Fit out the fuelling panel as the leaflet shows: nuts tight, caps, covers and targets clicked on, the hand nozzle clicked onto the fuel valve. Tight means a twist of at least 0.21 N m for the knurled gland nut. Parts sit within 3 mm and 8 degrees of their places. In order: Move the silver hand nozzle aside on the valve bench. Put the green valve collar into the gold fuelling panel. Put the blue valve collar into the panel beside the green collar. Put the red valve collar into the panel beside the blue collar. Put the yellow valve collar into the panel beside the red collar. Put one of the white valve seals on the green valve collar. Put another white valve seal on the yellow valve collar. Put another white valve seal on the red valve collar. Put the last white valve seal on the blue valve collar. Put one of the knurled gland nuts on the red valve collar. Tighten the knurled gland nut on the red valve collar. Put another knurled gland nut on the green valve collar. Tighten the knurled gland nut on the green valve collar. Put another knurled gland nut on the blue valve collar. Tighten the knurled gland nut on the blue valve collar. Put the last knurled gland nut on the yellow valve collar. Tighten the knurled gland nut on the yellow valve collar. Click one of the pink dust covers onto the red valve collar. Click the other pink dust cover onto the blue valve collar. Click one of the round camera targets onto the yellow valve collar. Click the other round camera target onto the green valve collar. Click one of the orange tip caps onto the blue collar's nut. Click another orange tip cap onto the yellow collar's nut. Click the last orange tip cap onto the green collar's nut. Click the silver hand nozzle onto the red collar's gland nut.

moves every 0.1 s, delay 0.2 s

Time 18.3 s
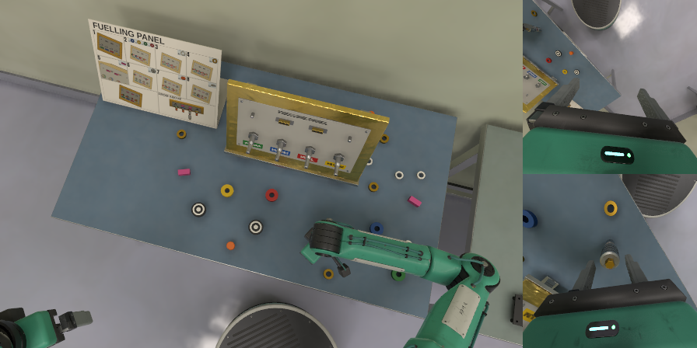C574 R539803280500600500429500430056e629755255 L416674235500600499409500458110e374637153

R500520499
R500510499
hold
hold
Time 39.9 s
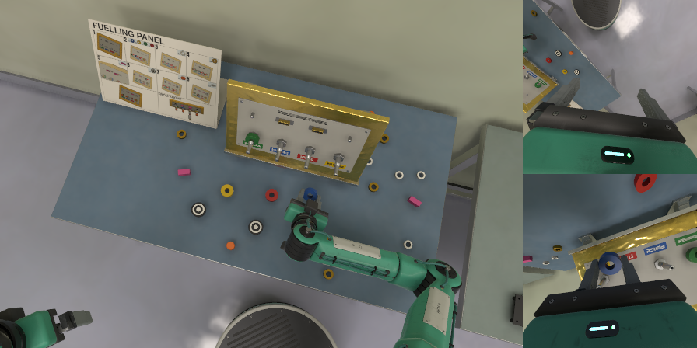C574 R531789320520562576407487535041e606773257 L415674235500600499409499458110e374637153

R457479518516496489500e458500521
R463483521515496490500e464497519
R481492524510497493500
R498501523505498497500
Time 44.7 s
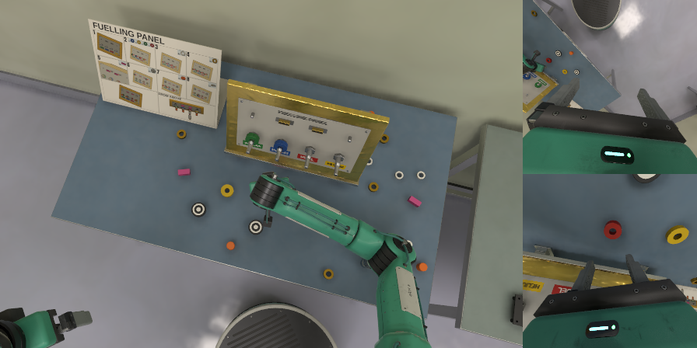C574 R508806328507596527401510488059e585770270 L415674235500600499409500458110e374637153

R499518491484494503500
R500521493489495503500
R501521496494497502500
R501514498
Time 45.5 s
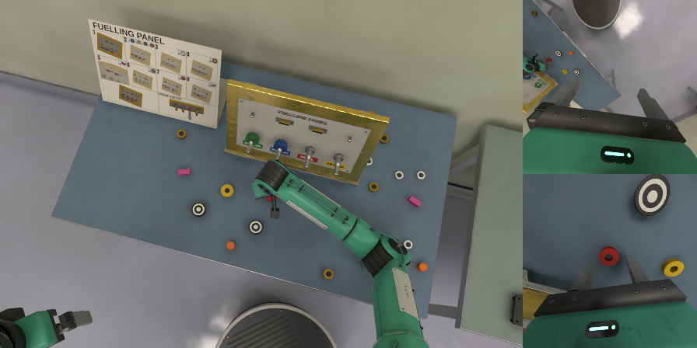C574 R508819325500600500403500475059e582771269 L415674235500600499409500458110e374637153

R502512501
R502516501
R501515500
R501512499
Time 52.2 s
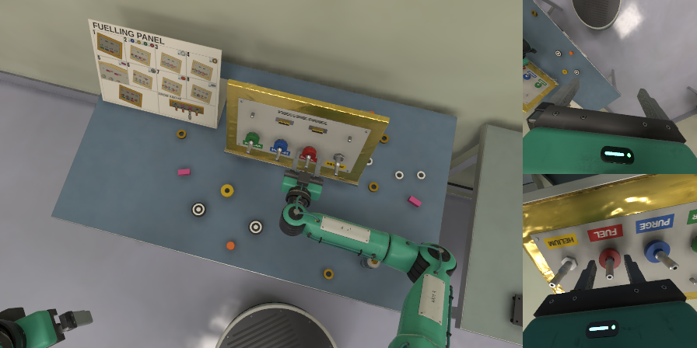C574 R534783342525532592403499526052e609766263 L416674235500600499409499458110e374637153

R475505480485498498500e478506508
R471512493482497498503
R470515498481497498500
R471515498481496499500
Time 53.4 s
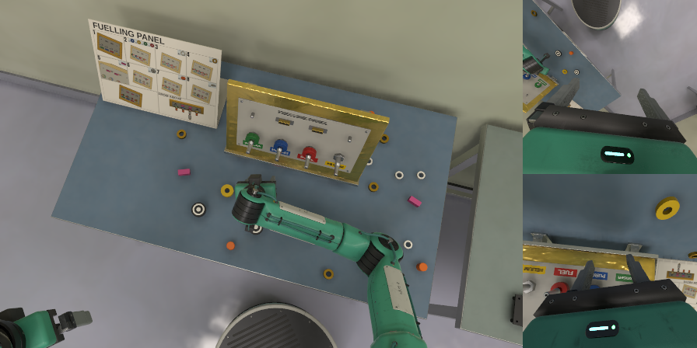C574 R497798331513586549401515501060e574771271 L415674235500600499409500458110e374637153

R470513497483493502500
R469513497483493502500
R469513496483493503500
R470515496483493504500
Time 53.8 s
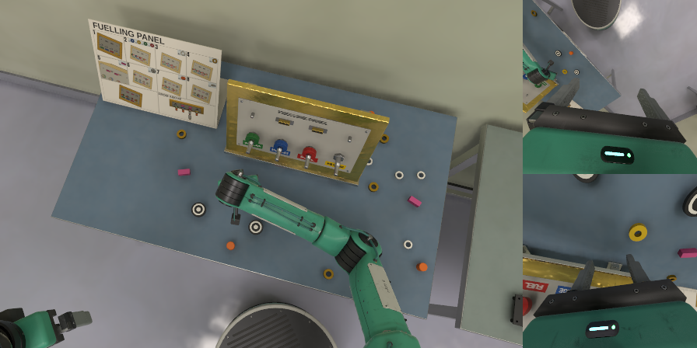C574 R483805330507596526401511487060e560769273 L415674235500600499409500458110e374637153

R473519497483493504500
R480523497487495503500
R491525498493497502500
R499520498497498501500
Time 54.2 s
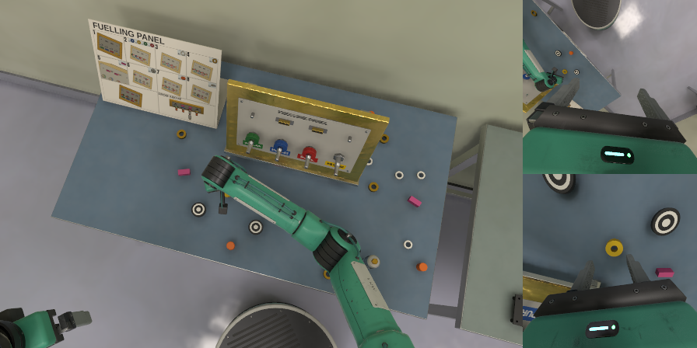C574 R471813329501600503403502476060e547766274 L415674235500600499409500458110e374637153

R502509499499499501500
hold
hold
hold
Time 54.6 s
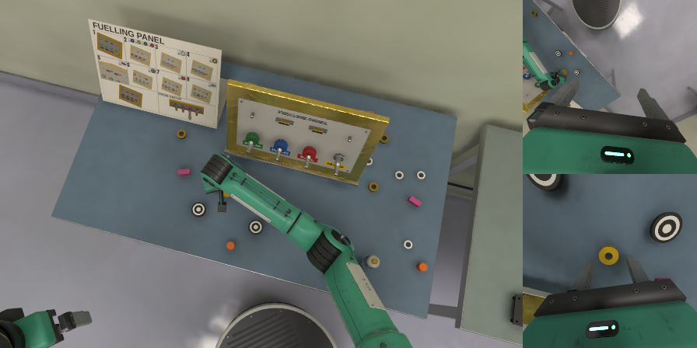C574 R470819329500600500403500475060e546767273 L415674235500600499409500458110e374637153

hold
hold
R502499499
hold
R502499500
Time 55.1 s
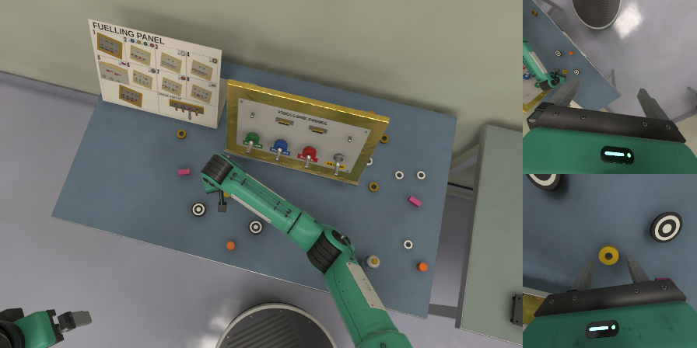C574 R470819329500600500403500475060e546767273 L415674235500600499409500458110e374637153

hold
hold
R502505499
R503512499e499499501
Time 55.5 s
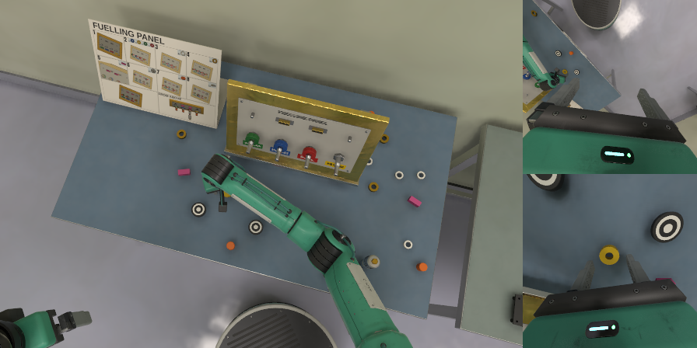C574 R471819329500600500403500475060e546767273 L415674235500600499409500458110e374637153

R503516499
R502514500
R501512499
R500508499
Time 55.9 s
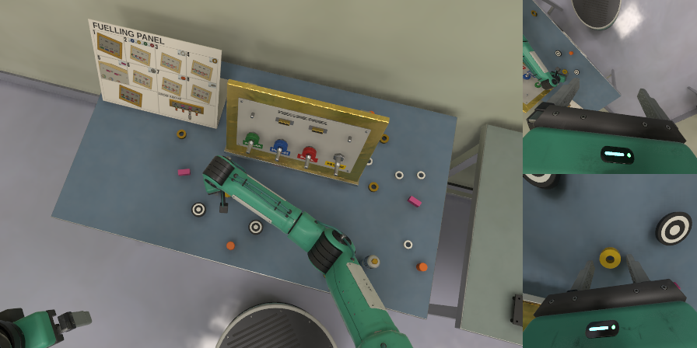C574 R471824329500600500403500475060e546768273 L415674235500600499409500458110e374637153

R501504499
hold
hold
R501498500500500500460
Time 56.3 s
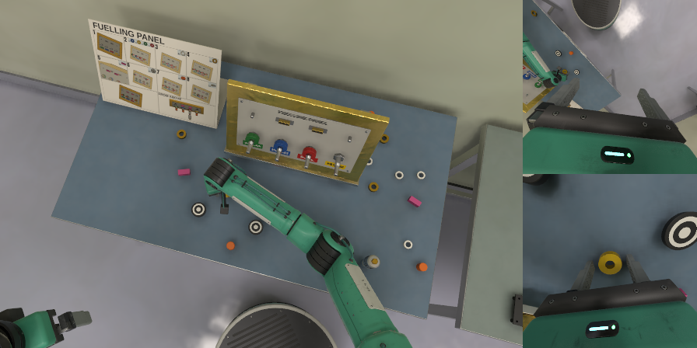C574 R471828329500600500403500475060e546768272 L415674235500600499409500458110e374637153

R501499500500500500460
R501499499500500500460
R501499499500500500490
R501499499500500500490
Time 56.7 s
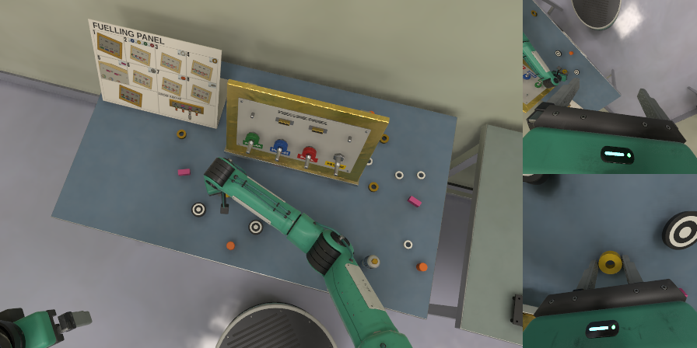C574 R471827329500600500403500475041e545768272 L415674235500600499409500458110e374637153

R501499499500500500490
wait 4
R501484500502501500500
R503469500504502500500
R515464499509504498500
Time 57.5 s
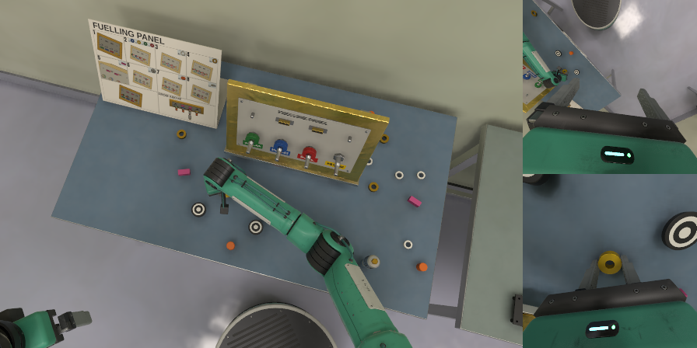C574 R471825329500600501403501475041e546768272 L415674235500600499409500458110e374637153

R529469496514506497500
R538474495517507497500
R542479494518508497500
R543481494518508497500
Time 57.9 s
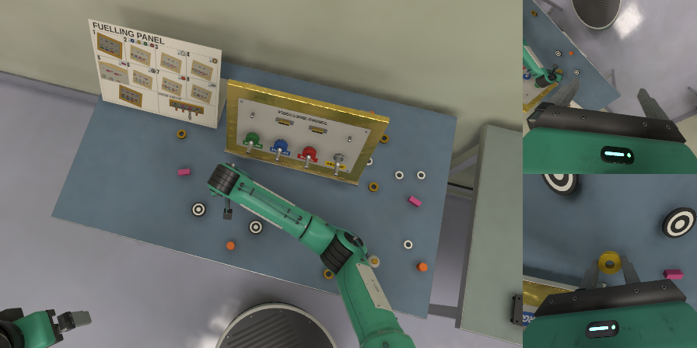C574 R481812328504598520402507484041e559771272 L415674235500600499409500458110e374637153

R542481494518507497500
R542480493518507498500
R543480493518507498500e542499493
R543479493519506499500e542496493
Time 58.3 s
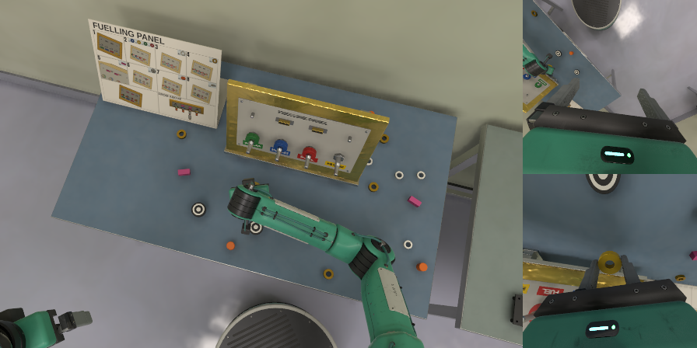C574 R499803326511589544401513498041e578774268 L415674235500600499409500458110e374637153

R543478493519506499500
R543479492518506500500
R543478493518506500500
R543478492519505500500
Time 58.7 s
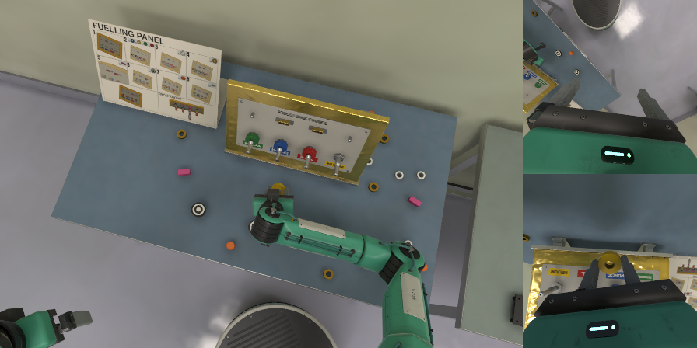C574 R517794322517574565401513511041e596772263 L415674235500600499409500458110e374637153

R543477492519505501500
R543477492519505501500e542483487
R543477492520504501500e541480487
R543480496520504502500e540479486
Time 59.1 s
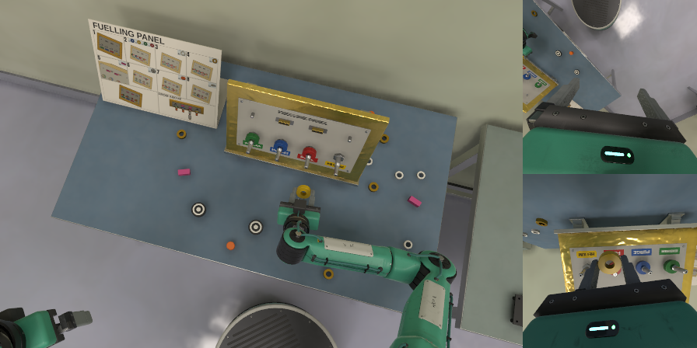C574 R535785319522553582402507521041e614767257 L416674235500600499409500458110e374637153

R540484502518503502500e535479487
R527492512513502501500e521484494
R514501519507501500500
R505503514
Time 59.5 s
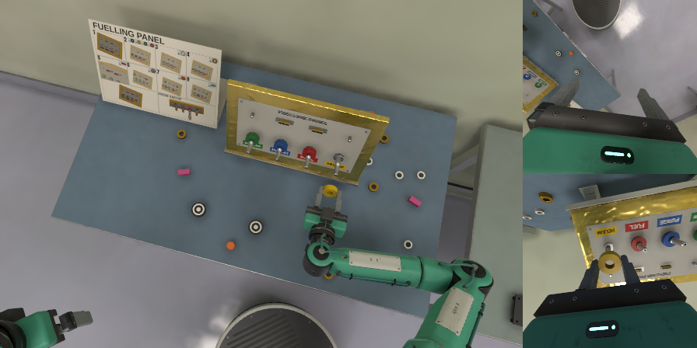C574 R551778320524532592403499526041e629758252 L416674235500600499409500458110e374637153

R501501505
hold
hold
hold
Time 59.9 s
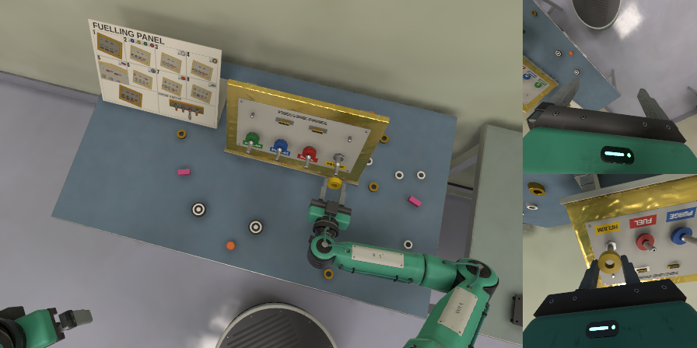C574 R552780325525530592404499526040e629757252 L415674235500600499409500458110e374637153

hold
R499499499
hold
hold
hold
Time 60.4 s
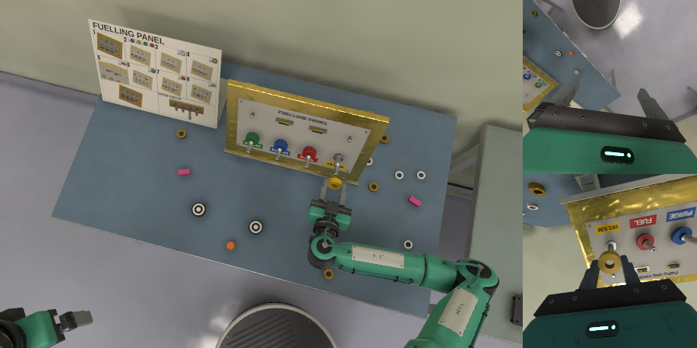C574 R552780324525530592403499526040e629757252 L416674235500600499409500458110e374637153

R501499504500500501500
R502500510
R503502513
R505504515
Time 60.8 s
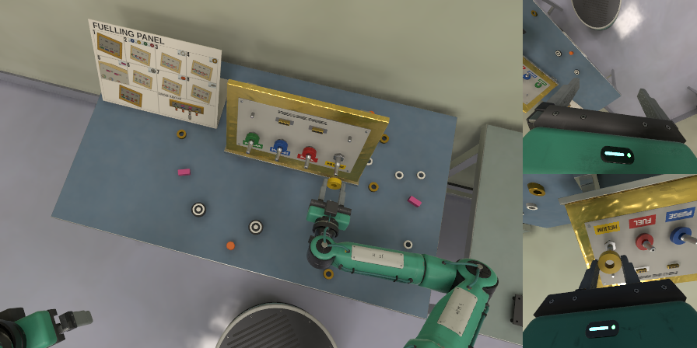C574 R552780326524530592404498526040e629757253 L416674235500600499409500458110e374637153

R506506519
R507507523
R507508525
R507508524
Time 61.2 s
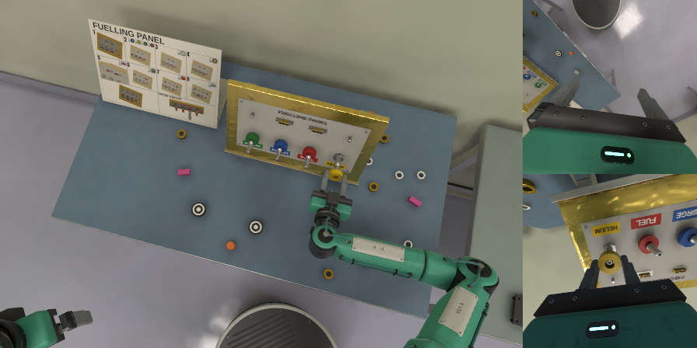C574 R554782334525530592404498526040e629756254 L416674235500600499409500458110e374637153

R505505518
R503502510
R502500504
Re499498503
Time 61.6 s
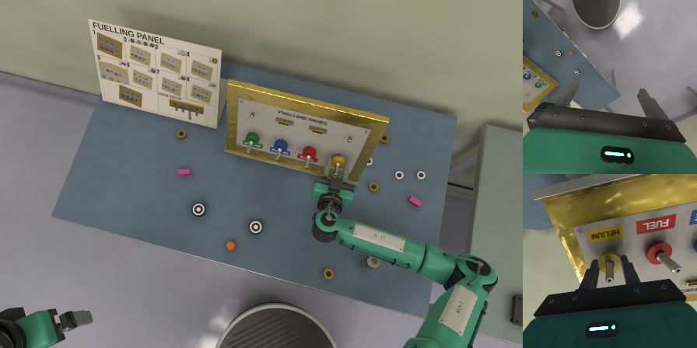C574 R557785343524530592404498526040e628756255 L416674235500600499409499458110e374637153

hold
hold
R501500500500500500513
hold
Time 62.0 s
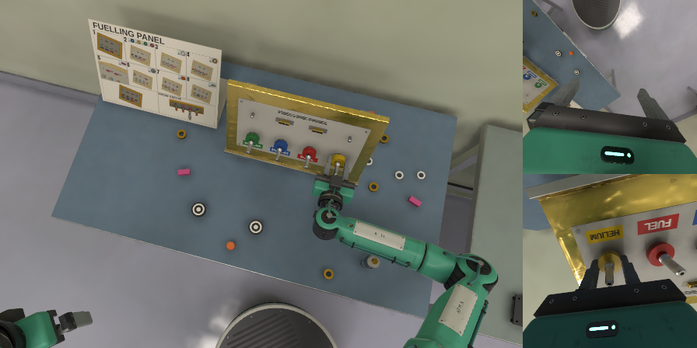C574 R557785344524531592404498526040e628756256 L415674235500600499409500458110e374637153

hold
hold
R499497496
R496494484
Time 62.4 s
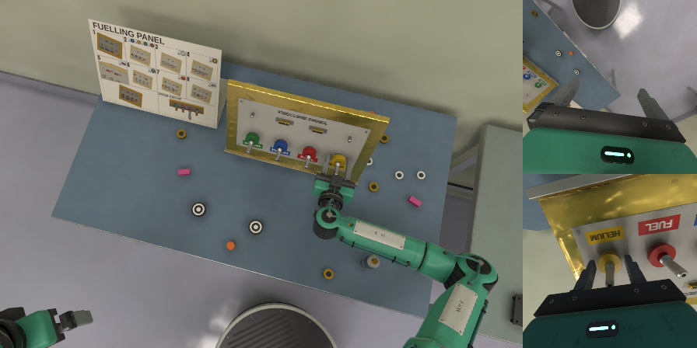C574 R557786344524531592404498526053e628756256 L416674235500600499409499458110e374637153

R493490471499500500500
R494488461495498498500
R498487459491495497497e514486497
R509492470487494496500e521474499
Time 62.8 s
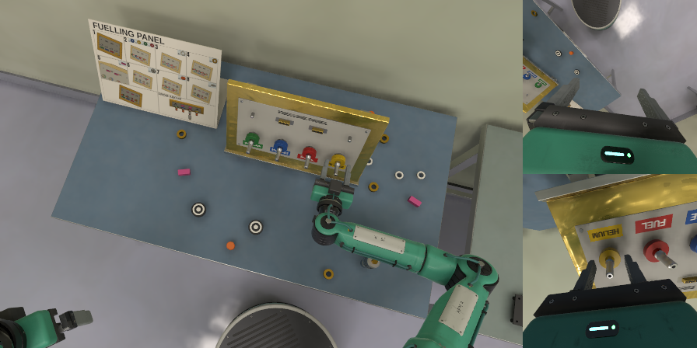C574 R555783336524532592403499526053e630755254 L416674235500600499409499458110e374637153

R520498483484493494500
R526502492483492494500
R528503496483492495496
R530505498483491496500
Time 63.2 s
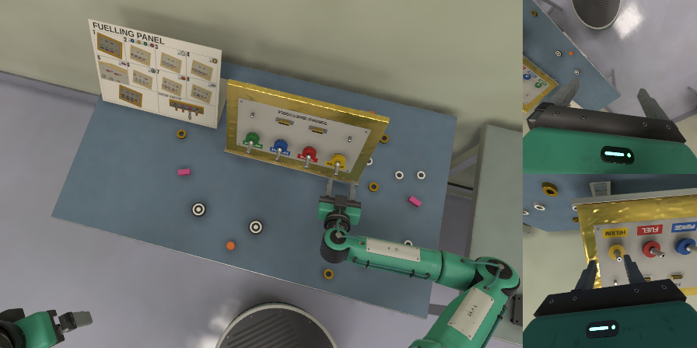C574 R560781325518548586402510515050e641741252 L416674235500600499409500458110e374637153

R530506499483490496500
R532508501484490496500
R534510504484489497500
R536514508484489498500
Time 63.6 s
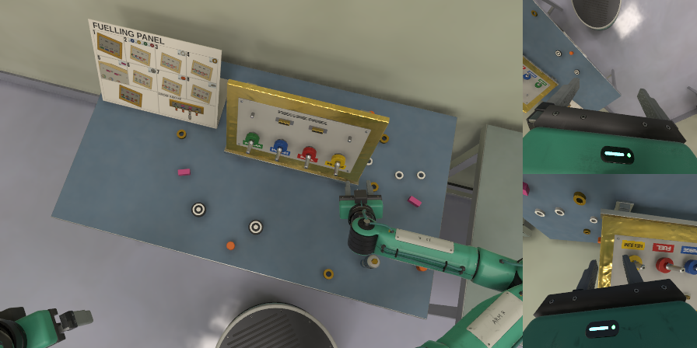C574 R572783325510567574402518497046e651718250 L416674235500600499409499458110e374637153

R538517513485488499500
R539522518486487501500
R538524522488486502500
R531525526490485502500
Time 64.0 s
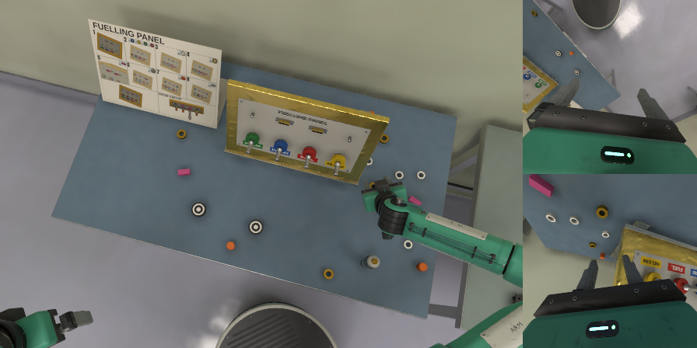C574 R588791329501582558405518476046e654702247 L416674235500600499409500458110e374637153

R522526528491484503500
R506524529493483504500
R491521529495482505500
R477522526497481506500
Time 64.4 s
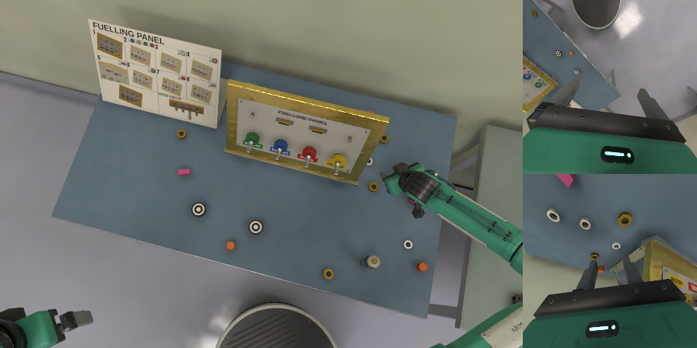C574 R600802342486589544412509453046e652711249 L416674235500600499409499458110e374637153

R470524522499482506500
R479525513500488504500
R492524503500494501500
R499515498
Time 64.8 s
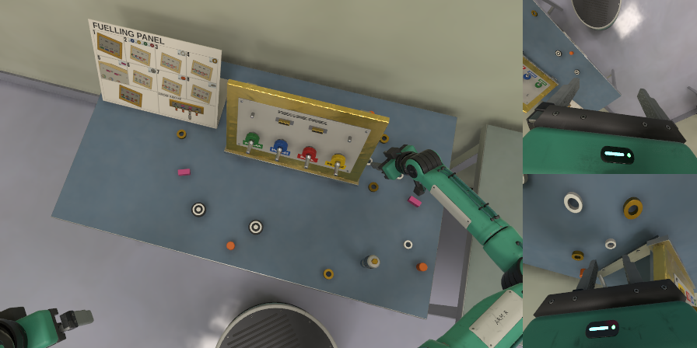C574 R591812353468588535426500432046e644731255 L416674235500600499409499458110e374637153

hold
hold
hold
hold
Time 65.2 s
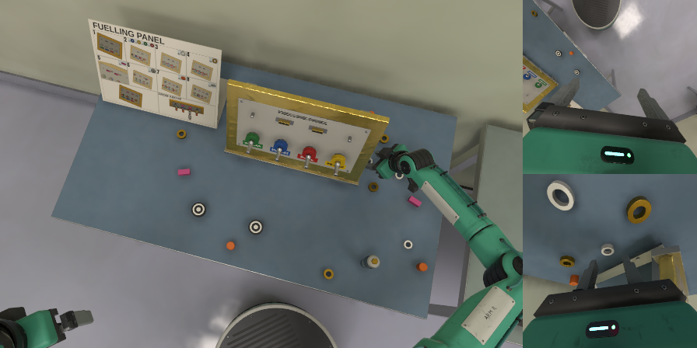C574 R591818353467588534429500430046e642734255 L416674235500600499409499458110e374637153

hold
hold
R499497499
hold
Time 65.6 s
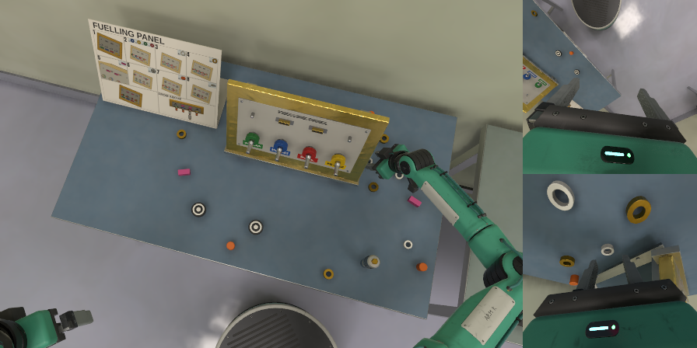C574 R590818353467588534428500430046e642734255 L416674235500600499409499458110e374637153

hold
hold
R498505502
R497511506
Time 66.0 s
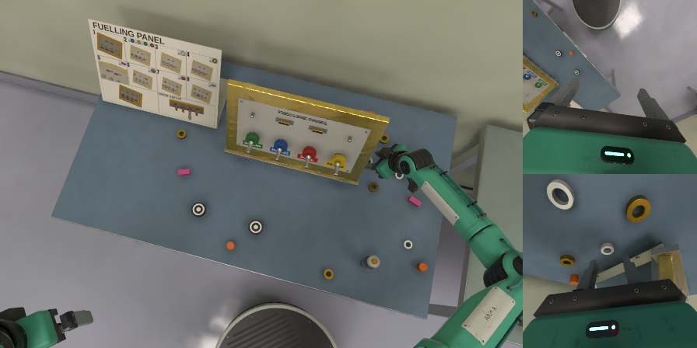C574 R590818354467588534428500430046e642734255 L416674235500600499409499458110e374637153

R498515504
R499514501
R500511499500500500500e494506504
R499507498
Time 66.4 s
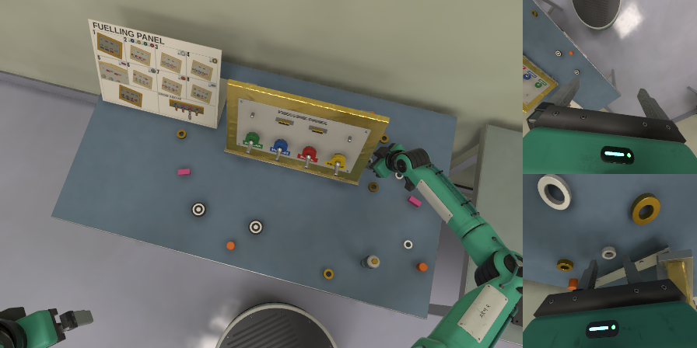C574 R590824356467588534428500430046e639739256 L416674235500600499409499458110e374637153

R500502499
hold
hold
R500499499500500500460
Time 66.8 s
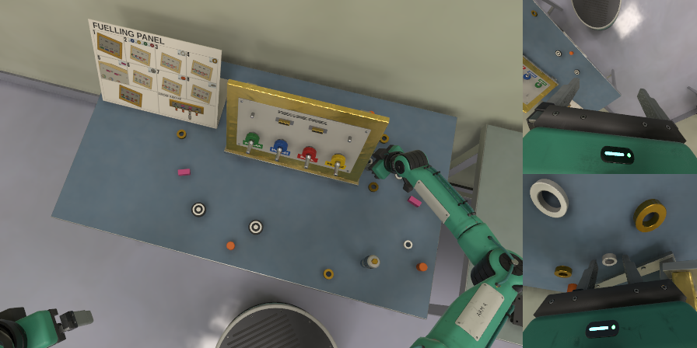C574 R590826356467588533429500430046e638740257 L416674235500600499409499458110e374637153

R500499499500500500460
R499498499500500500460
R499498498500500500474
hold
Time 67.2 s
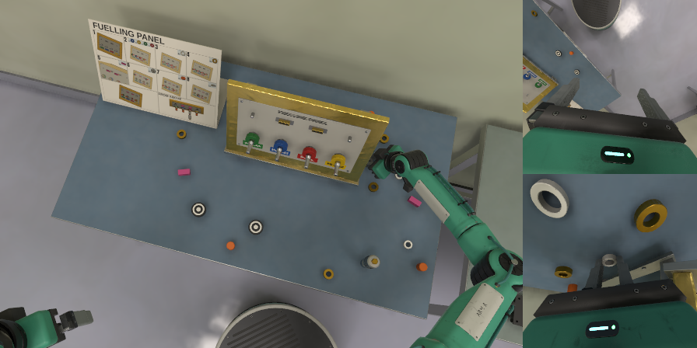C574 R590826356467588533429499430025e638740257 L416674235500600499409499458110e374637153

hold
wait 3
R500483500502501500500
R501467499503503499500
R506456491504505499500
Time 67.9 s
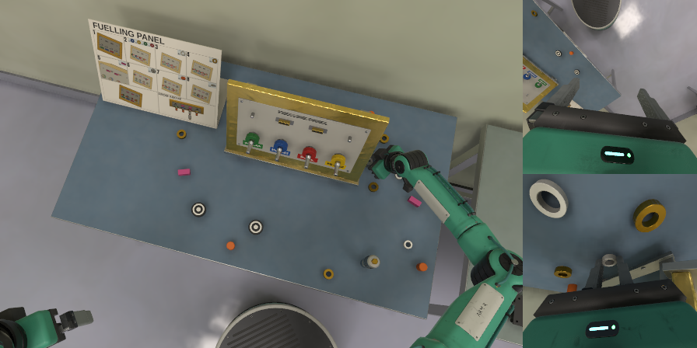C574 R589826355467588533428499430025e639738257 L416674235500600499409499458110e374637153

R509452482505507499500
R511449475505507499500
R510450472505507499500
R508452471505508498500
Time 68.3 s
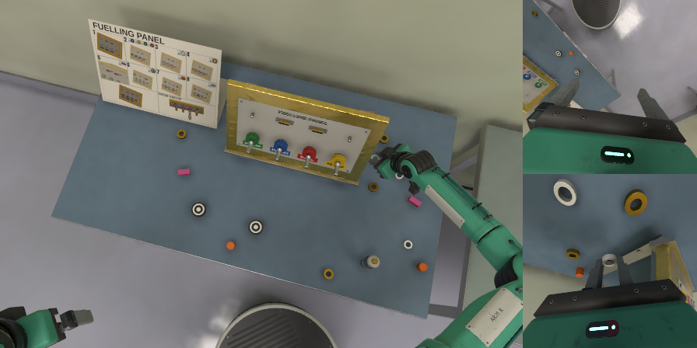C574 R592807351472586542423505437025e650719251 L416674235500600499409499458110e374637153

R503452471505508498500
R497452471507509498500
R490453472509510499500
R480456474510511499500
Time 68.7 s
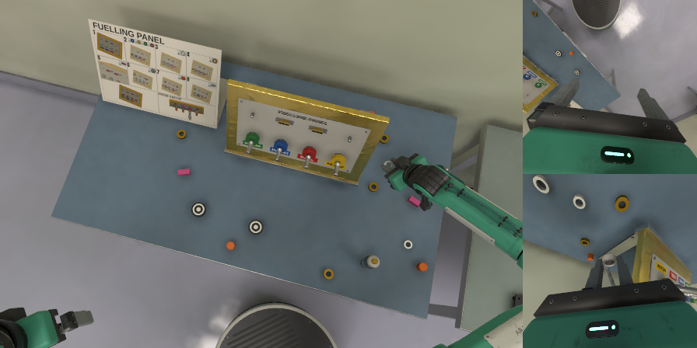C574 R595787339479583551416512447025e655691245 L416674235500600499409499458110e374637153

R471460477512512499500
R462467483513512499500
R454474489514512500500
R449482494515511501500
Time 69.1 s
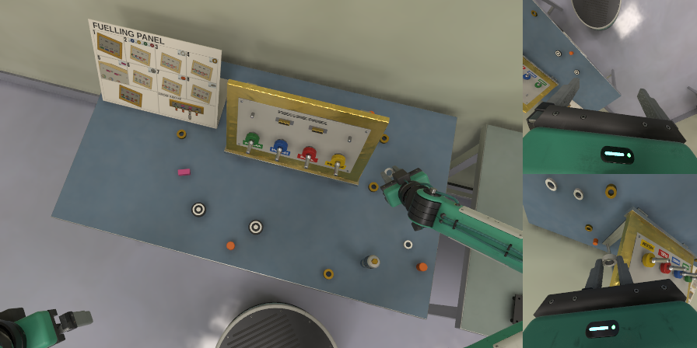C574 R585769328491574566409521464025e656686242 L416674235500600499409499458110e374637154

R447487497515510501500
R445492498515509501500e467593534
R444495498515509501500
R444498500516508502500
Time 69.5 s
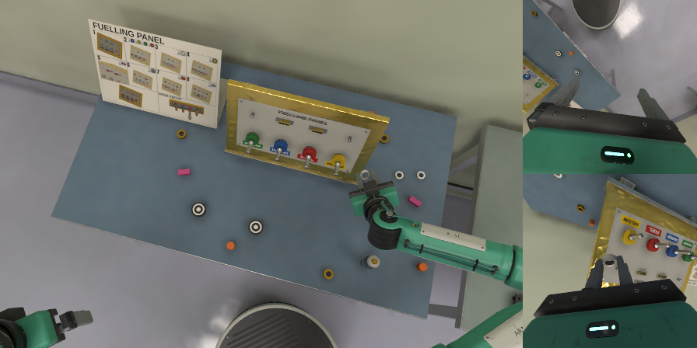C574 R564762326501559581405525483025e648719254 L416674235500600499409499458110e374637154

R444501500516508502500
R444503501516507502500
R445505502516506503500e435550516
R446508502516506504500e437540512
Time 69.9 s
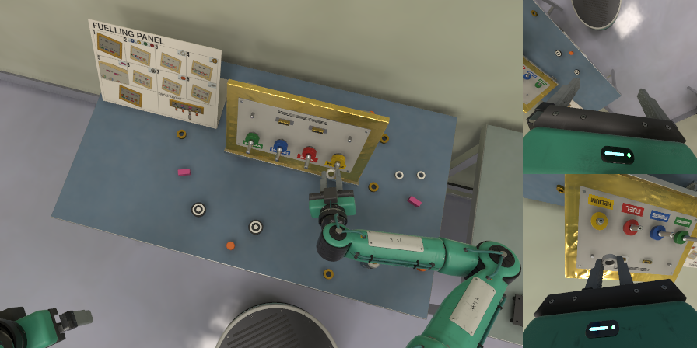C574 R541761327511539591403524501025e623752265 L416674235500600499409499458110e374637153

R447509503516505504500e439534508
R447510504516504504500e441529505
R448512504516504504500e442523503
R449513505516503504500e443519501
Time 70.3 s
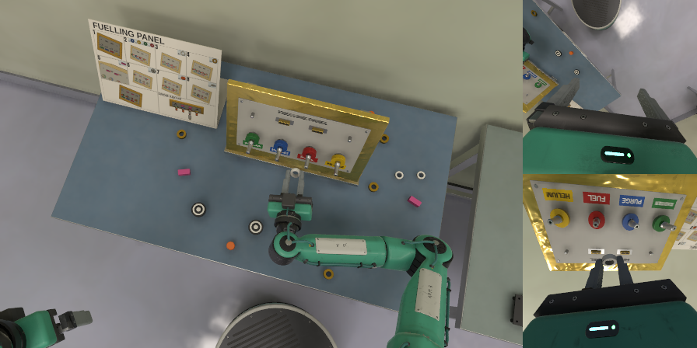C574 R517765329518518597403517515025e597767269 L415674235500600499409499458110e374637153

R450515506516502504500e445515499
R453517511517502505500e445511498
R460517516517503505500e448506498
R479515520511502503500e467501500
